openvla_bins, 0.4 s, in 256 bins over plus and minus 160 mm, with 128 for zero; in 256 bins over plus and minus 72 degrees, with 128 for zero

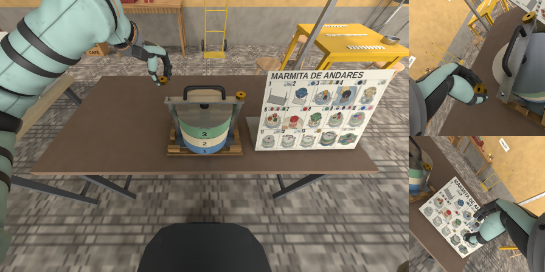R 413 -113 223, -1 57 82, -17 -81 57, 42, tips 13 12 105, 17 66 105, 3 67 105. L -122 -168 403, -1 56 83, -47 73 -50, 24, tips 13 -21 105, 18 -57 105, 3 -57 105. Base. Head 0 43. Camera 506, 0 -57 -82

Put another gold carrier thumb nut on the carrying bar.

128 128 128 128 128 128 134 128 128 128 128 128 128 128 128 128 136 147 125 128 130 131 24 128 126 128 127 130 128 128 129 128 128 128 128 128 128
